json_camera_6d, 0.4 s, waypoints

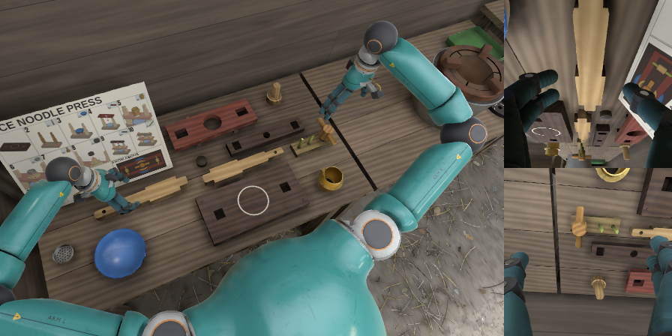R 268 -189 959, -9 44 89, -84 44 -30, 126, tips 0 -75 146, 12 74 147, -12 74 147. L -358 73 969, 29 27 92, -39 -84 37, 70, tips 0 47 146, 12 -40 147, -12 -40 147. Base. Camera 1020, 9 -44 -89
{"right": {"position": [0.268, -0.189, 0.959], "rotation": [0.530, 0.779, -0.335, -0.844, 0.443, -0.303], "gripper": 0.126, "thumb": [0.000, -0.075, 0.146], "index": [0.012, 0.074, 0.147], "middle": [-0.012, 0.074, 0.147]}, "left": {"position": [-0.358, 0.073, 0.969], "rotation": [-0.873, 0.468, 0.140, -0.392, -0.842, 0.372], "gripper": 0.070, "thumb": [0.000, 0.047, 0.146], "index": [0.012, -0.040, 0.147], "middle": [-0.012, -0.040, 0.147]}, "base": [0.000, 0.000, 0.000]}

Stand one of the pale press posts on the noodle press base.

{"right": {"position": [0.269, -0.189, 0.959], "rotation": [0.530, 0.779, -0.335, -0.844, 0.443, -0.303], "gripper": 0.126, "thumb": [0.000, -0.075, 0.146], "index": [0.012, 0.074, 0.147], "middle": [-0.012, 0.074, 0.147]}, "left": {"position": [-0.365, 0.083, 0.985], "rotation": [-0.848, 0.513, 0.135, -0.435, -0.819, 0.375], "gripper": 0.064, "thumb": [0.000, 0.041, 0.146], "index": [0.012, -0.040, 0.147], "middle": [-0.012, -0.040, 0.147]}, "base": [0.000, 0.000, 0.000]}
